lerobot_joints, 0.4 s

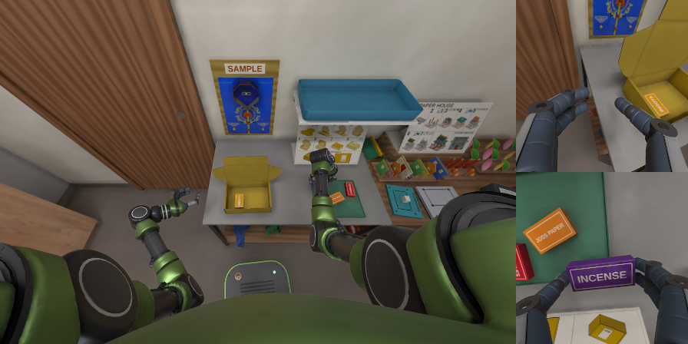R joints 13 14 82 -39 -89 -99, 534 -399 890, 1 1 -100, 10 100 1, 85, tips 0 -51 145, 12 50 147, -12 51 146. L joints 37 -6 96 67 -105 15, 502 278 952, 78 -38 -50, -43 -90 0, 36, tips 0 27 145, 12 -26 146, -12 -26 147. Torso joints 733. Base. Head -6 57. Camera 102 -7 1725, 54 -5 -84, -10 -99 0
{"right_j1.pos": 13.5, "right_j2.pos": 13.8, "right_j3.pos": 81.7, "right_j4.pos": -39.0, "right_j5.pos": -88.9, "right_j6.pos": -99.2, "right_grip.pos": 67, "right_thumb_x.pos": 0.0, "right_thumb_y.pos": -51.2, "right_thumb_z.pos": 145.2, "right_index_x.pos": 11.5, "right_index_y.pos": 50.1, "right_index_z.pos": 146.6, "right_middle_x.pos": -11.5, "right_middle_y.pos": 50.9, "right_middle_z.pos": 146.5, "left_j1.pos": 36.6, "left_j2.pos": -5.5, "left_j3.pos": 96.2, "left_j4.pos": 67.0, "left_j5.pos": -105.4, "left_j6.pos": 14.6, "left_grip.pos": 29, "left_thumb_x.pos": 0.0, "left_thumb_y.pos": 27.0, "left_thumb_z.pos": 145.4, "left_index_x.pos": 11.5, "left_index_y.pos": -26.1, "left_index_z.pos": 146.4, "left_middle_x.pos": -11.5, "left_middle_y.pos": -26.2, "left_middle_z.pos": 146.7, "t1.pos": 732.9, "forward.pos": 0.0, "left.pos": 0.0, "turn_left.pos": 0.0, "pan.pos": -5.8, "tilt.pos": 57.3}

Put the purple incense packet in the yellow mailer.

{"right_j1.pos": 1.8, "right_j2.pos": 9.3, "right_j3.pos": 90.0, "right_j4.pos": -36.3, "right_j5.pos": -99.4, "right_j6.pos": -92.7, "right_grip.pos": 55, "right_thumb_x.pos": 0.0, "right_thumb_y.pos": -41.2, "right_thumb_z.pos": 145.3, "right_index_x.pos": 11.5, "right_index_y.pos": 41.4, "right_index_z.pos": 146.6, "right_middle_x.pos": -11.5, "right_middle_y.pos": 43.3, "right_middle_z.pos": 146.6, "left_j1.pos": 36.6, "left_j2.pos": -5.5, "left_j3.pos": 96.1, "left_j4.pos": 67.0, "left_j5.pos": -105.4, "left_j6.pos": 14.6, "left_grip.pos": 29, "left_thumb_x.pos": 0.0, "left_thumb_y.pos": 27.5, "left_thumb_z.pos": 145.3, "left_index_x.pos": 11.5, "left_index_y.pos": -26.5, "left_index_z.pos": 146.3, "left_middle_x.pos": -11.5, "left_middle_y.pos": -26.5, "left_middle_z.pos": 146.6, "t1.pos": 732.9, "forward.pos": 0.0, "left.pos": 0.1, "turn_left.pos": 0.0, "pan.pos": -5.6, "tilt.pos": 57.3}
